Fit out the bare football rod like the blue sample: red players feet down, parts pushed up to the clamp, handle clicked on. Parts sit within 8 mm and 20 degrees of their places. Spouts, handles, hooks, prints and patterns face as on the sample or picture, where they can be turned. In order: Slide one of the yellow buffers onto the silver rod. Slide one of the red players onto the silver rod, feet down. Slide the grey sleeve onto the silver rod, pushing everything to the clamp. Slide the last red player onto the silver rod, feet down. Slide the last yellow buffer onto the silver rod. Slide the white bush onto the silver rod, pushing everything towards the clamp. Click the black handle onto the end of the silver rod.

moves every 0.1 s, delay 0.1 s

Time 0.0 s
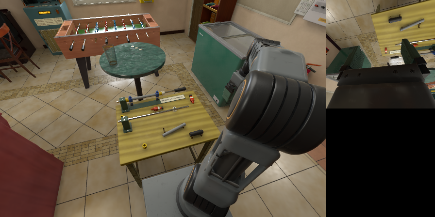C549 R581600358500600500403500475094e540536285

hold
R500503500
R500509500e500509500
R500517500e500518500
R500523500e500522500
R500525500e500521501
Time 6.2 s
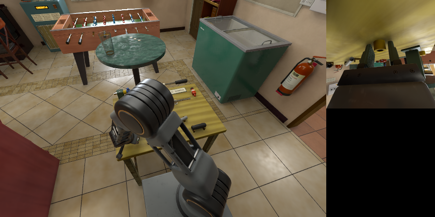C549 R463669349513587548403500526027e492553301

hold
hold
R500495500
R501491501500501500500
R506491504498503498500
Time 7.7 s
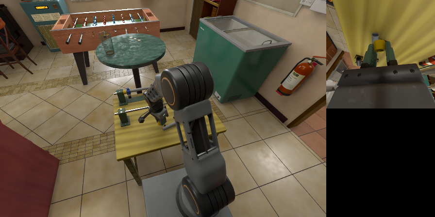C549 R506658368514598488437518575025e521550318

R550491521490521522500
R549491522493520524500
R549492524496519527500
R548493527500516528500
R546494531503514529500
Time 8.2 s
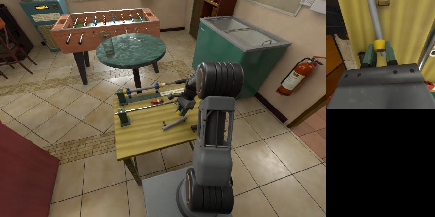C549 R533653381461589478463507593025e544557327

R542496536506511530500
R537498540509507530500
R526502543511501527500
R514506542512497522500
R502507532510494516500
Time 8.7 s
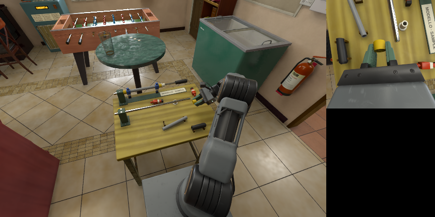C549 R553652402419558495478478595025e564582339

R495506521507493511500
R493504510503496505500
hold
R499499500500500500500
hold
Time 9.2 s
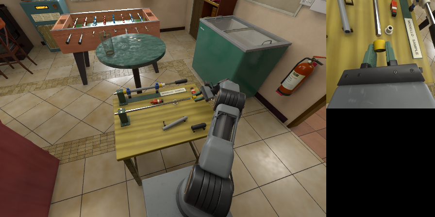C549 R552654409412547494475466591025e565593343

hold
hold
hold
R496500499
R493500498
R491500497
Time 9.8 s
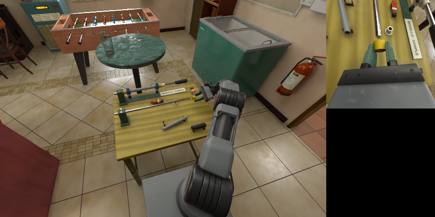C549 R551654409412547494475466591025e564592343

R490501496
R489500496
R488500497
R484500496
R478500494
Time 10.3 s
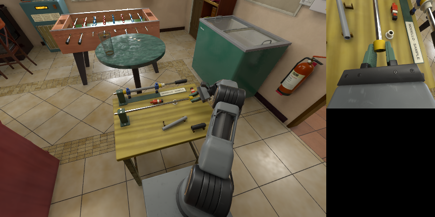C549 R545654407412547494476466591025e561588342

R474500492
R475500493500498501515
R483500495
hold
hold
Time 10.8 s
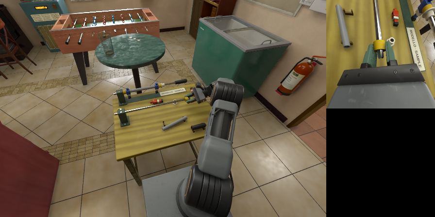C549 R538654405412547493475466591033e558584342

R499500500
hold
R503500500500501500500
hold
hold
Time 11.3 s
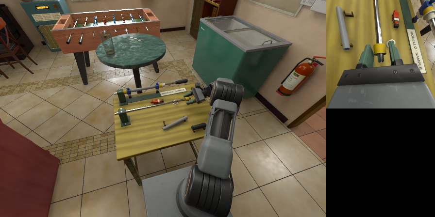C549 R538654405412547494475466591040e558584342

hold
hold
R507496501
R515491502499501499508
R523488507497510498500
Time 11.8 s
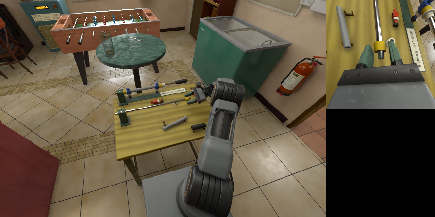C549 R541652406412547494476466591040e559584341

R527488513494520496500
R524492518490527494500
R518496522488530492500
R513500523486530492500
R511503524485531493500
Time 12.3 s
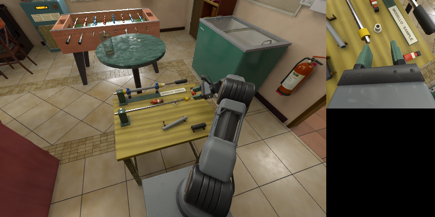C549 R553648416423559524519485597048e562576337

R509505525485531493500
R508506525486531493500
R506507527487532493500
R505508528488533494500
R504509530491533494500
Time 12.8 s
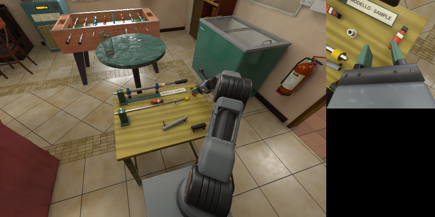C549 R557652430452576545571503570048e556573337

R503510531494534495500
R502511531498533496500
R501511529501530497500
R500508522502524498500
R500506514502516499500
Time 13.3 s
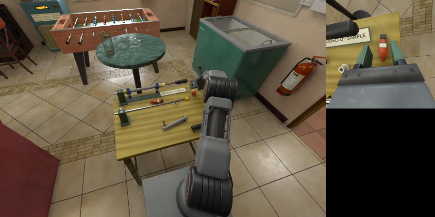C549 R559657445487580559598501521048e549578342

R500504506502508500500
hold
hold
hold
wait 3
R500508500500501500500
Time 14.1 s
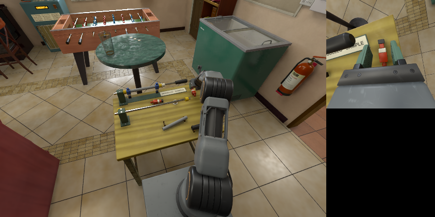C549 R559658447491579561599500514048e548579343

R500516500
R500521501
R500520500500500500460
R500515500500500500460
R500509500500500499460
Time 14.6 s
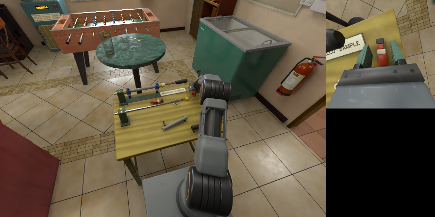C549 R559667447492579561599500513048e548584345

R500504500
hold
R500500500500500501460
hold
hold
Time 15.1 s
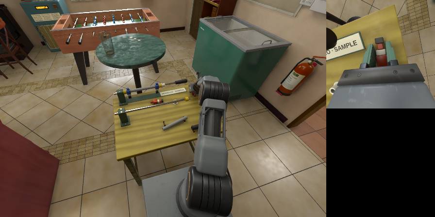C549 R559669447492579561599500513026e548585345

hold
R501494499501500496500
R502487496502499491500
R505484490505496485500
R508487485507494479500
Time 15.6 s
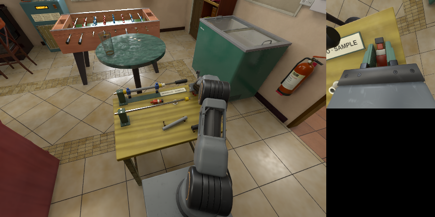C549 R560665445498578563599491514026e547579343

R509489482507493477500
R508489482507490478500
R507490481507487479500
R506491481507483479500
R505491481507480478500
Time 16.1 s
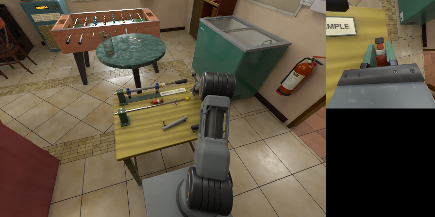C549 R564659436514565575582450528026e545568337

R504492482506477476500
R503493483505476476500
R502495483503476476500
R500497484503477476500
R499498486502477475500
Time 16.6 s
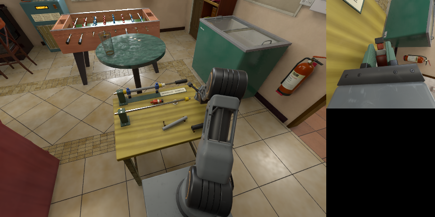C549 R565655426505553585533419548026e549563331

R498499487502477475500
R498500487502477475500
R497501488501478474500
R496501489501478474500
R495502489501478474500
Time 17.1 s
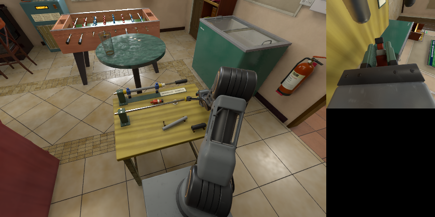C549 R564655419493550586470417546026e552561329

R495503489501479474500
R494503490502478473500
R493504491502478473500
R493505490501479474500
R492504490501479474500
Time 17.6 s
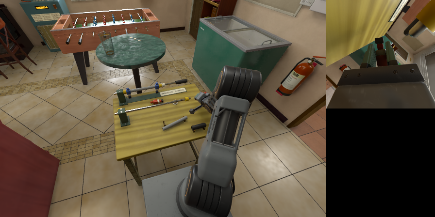C549 R560657413484554582419445521026e552559327

R492504492502478474500
R491505492502478474500
R490505492502480476500
R491503494502483480500
R494501497501487486500
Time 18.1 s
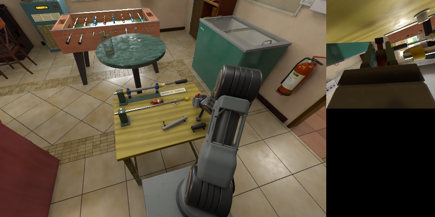C549 R555659408480560577402488483026e551558326

R496500498501493492500
R498500499501497497500
R499500500500499499500
hold
R500500500
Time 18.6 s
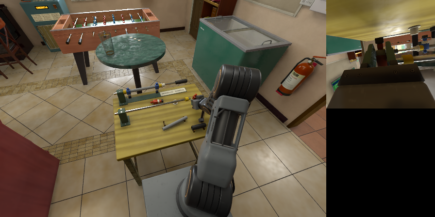C549 R554660408479562576404499473026e550557326

hold
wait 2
R497499499
R493499498
R491499497
R490500497499500500500
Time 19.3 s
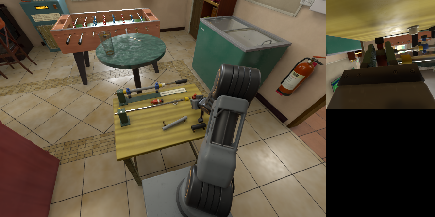C549 R552659407479562576404499474026e549557326

R490500497
R489500497
R487500496
R483500495
R478500493
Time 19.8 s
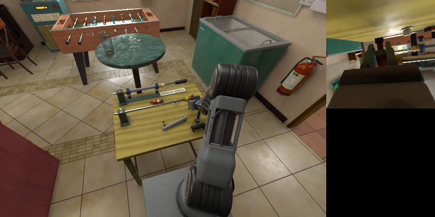C549 R547660406480563575403498476026e545556325

R474500492501497498511
R479500494
R487500496
R491500497500497499500
R491500498
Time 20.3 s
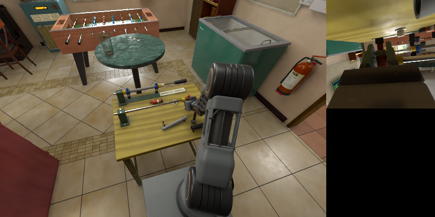C549 R543660404480563575403498476031e543555324

hold
R491500498
hold
hold
R491500498
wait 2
R497496494
R502492490500498498500
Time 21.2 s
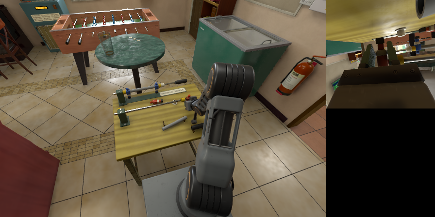C549 R543659404479563575403498475032e544555324

R503486483
R502484479499501499497
R498488479492508499500
R492493476484516499500
R487499476479522501500
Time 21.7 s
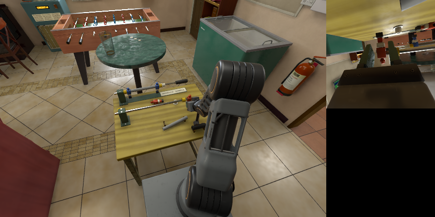C549 R544654395487569571401498483035e541547314

R484502477477525502500
R482503478478525504500
R481504480480524506500
R480505481481524507500
R479506482481524508500
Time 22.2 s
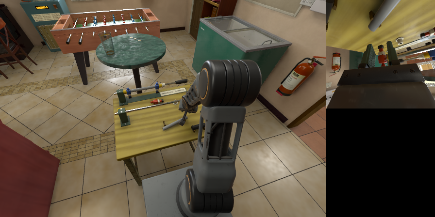C549 R535655384506592539405493531032e532544309

R479506482482523510500
R479505482482523511500
R477505482482523512500
R476505482483522513500
R476505483484520513500
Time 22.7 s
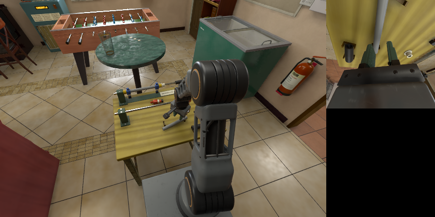C549 R523658373496600505430494571032e530546314

R478505485486518512500
R485504490489514509500
R492502495493509506500
R497502498497505503500
R499501499499502501500
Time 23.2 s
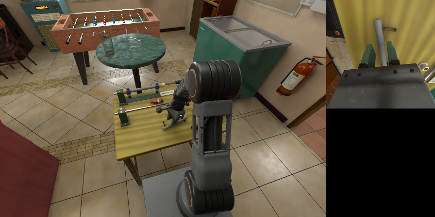C549 R514660368478597488452500588032e530548317

hold
hold
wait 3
R500508500
R500516500
R500520500
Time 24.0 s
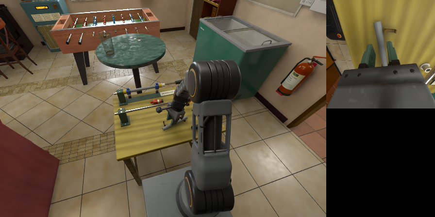C549 R514662368478597488452500588032e530550319

R501520500500500500469
R501516500
R500510501
R500504500
hold
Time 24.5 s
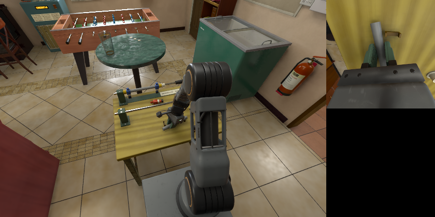C549 R514670368478597488452500588019e529553324

hold
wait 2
R500493500
R500486500
R503485501
R508488504
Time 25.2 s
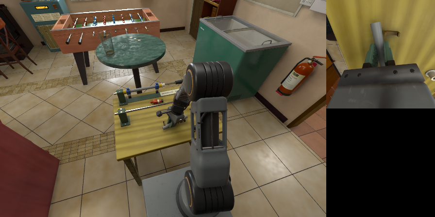C549 R514666368478597488452500588018e530551321

R521490512
R535492519499502500500
R547493524498503499500
R553492527498503499500
R555492528498502499500
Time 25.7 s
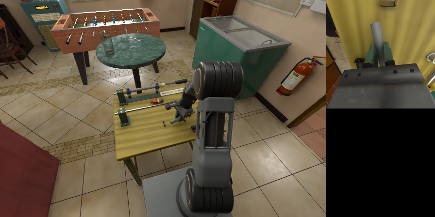C549 R532661377478597487455502589018e539554324

R554492528498502498500
R553491531498503499500
R548490535498505500500
R538488544500508501500
R524487549502510503500
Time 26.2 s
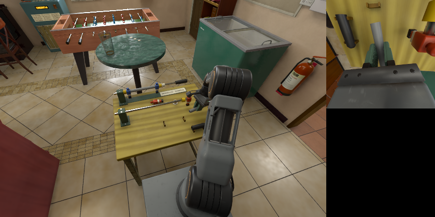C549 R560656394477596484462506592018e551566333

R508490542503509504500
R497494532503507504500
R494497517502504502500
R497499506
hold
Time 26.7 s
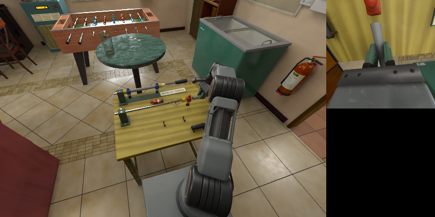C549 R563652411470595491473501596018e554575339

R499500500
hold
hold
hold
R496500499500500501500
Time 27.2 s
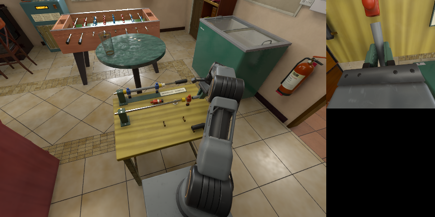C549 R563652411470595491473501596018e554575339

R492500498
R490499497
R489499496
R487500496
R482501495
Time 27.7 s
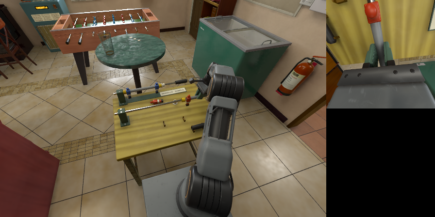C549 R558652409470595492474500596019e551572338

R476501493
R471500492
R458500488
R453501487
R451501486
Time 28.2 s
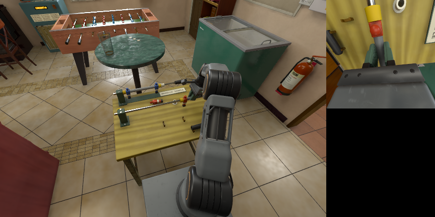C549 R543652406471595492474500596019e544566335

R451501486
R448501485
R447501485
R447501485
R447501485
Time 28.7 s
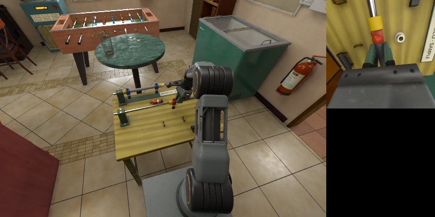C549 R522652400472596492473500596019e534560331

R447501485
R447501485
R448501485
R448501485
R448501485
